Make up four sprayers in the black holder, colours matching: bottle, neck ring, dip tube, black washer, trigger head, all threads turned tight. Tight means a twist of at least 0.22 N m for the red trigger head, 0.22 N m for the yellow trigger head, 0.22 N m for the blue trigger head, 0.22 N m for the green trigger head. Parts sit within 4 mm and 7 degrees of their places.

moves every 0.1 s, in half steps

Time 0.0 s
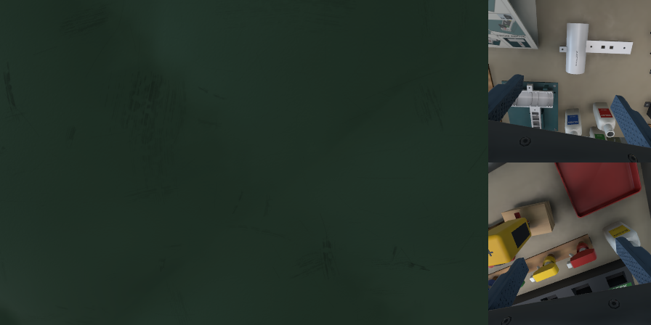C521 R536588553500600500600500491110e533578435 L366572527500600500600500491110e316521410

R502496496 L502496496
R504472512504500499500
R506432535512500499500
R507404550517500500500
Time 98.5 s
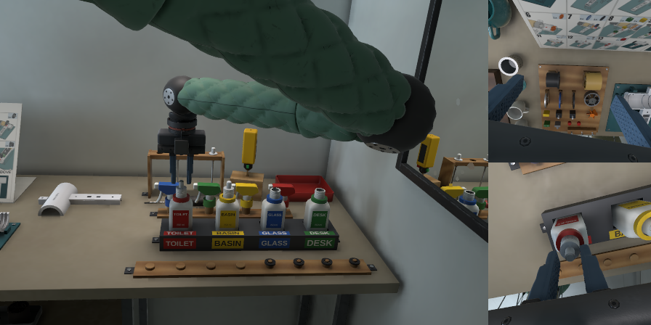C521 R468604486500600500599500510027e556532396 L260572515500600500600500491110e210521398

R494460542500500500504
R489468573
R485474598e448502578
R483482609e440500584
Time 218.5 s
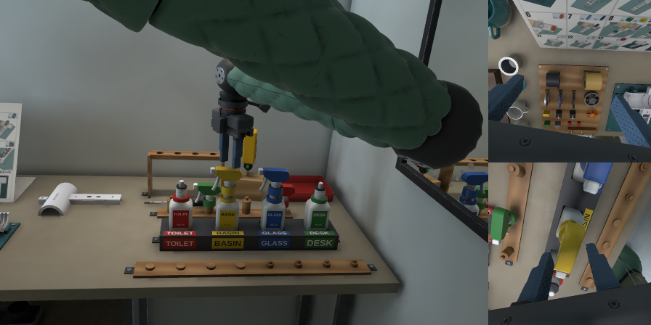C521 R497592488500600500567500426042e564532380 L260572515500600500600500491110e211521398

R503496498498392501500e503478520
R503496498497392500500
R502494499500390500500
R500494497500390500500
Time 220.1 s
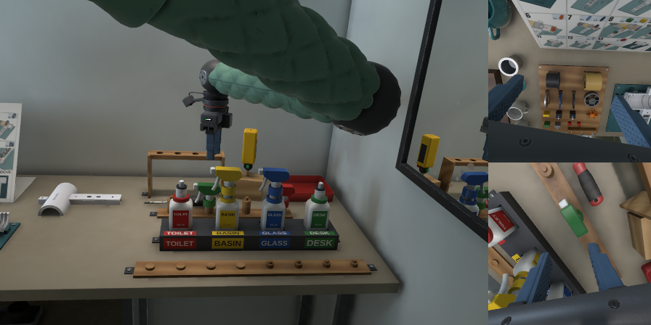C521 R485601521500600499519501598046e549530410 L260572515500600500600500491110e210521398

R493584525503464500500
R500562510502462499500
R500540500500466500500
R500522497501478502500
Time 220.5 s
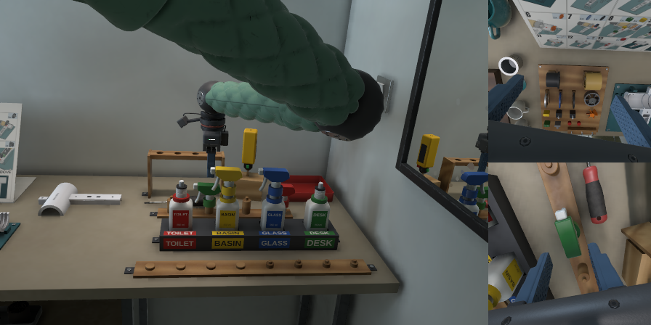C521 R484614523500600499493501600046e544534414 L260572515500600500600500491110e210521397

R503514498503488500500
R503506498502494499500
R500502497500498500500
hold
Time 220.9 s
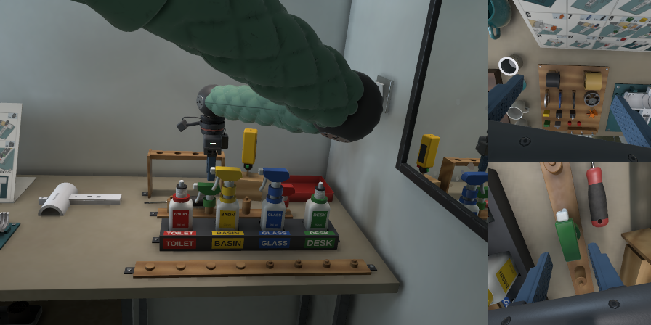C521 R483615523500600500489500599046e543535414 L260572515500600500600500491110e210521397

hold
hold
R503514498500502500500
R503532498
R502546496501502502500
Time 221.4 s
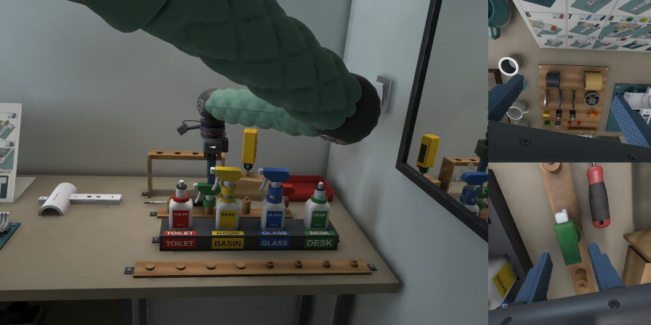C521 R484619523500600500490500599046e542536414 L260572515500600500600500491110e210521397

R502546499
R500534497
R500516497
R502504499
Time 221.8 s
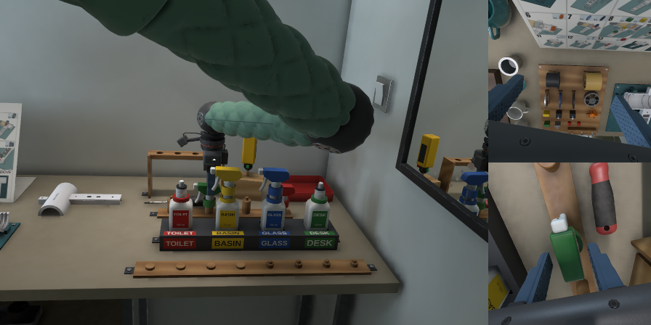C521 R484627523500600500490500600046e541540413 L260572515500600500600500491110e210521397

hold
hold
R502496496500500500460
R502496496500500500460
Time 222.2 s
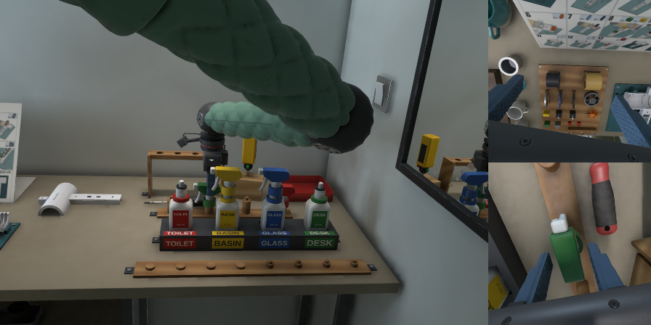C521 R484627523500600500490500600038e540540413 L260572515500600500600500491110e210521397

R503498498500500500460
R502498499500500500473
R502496499
R502482499
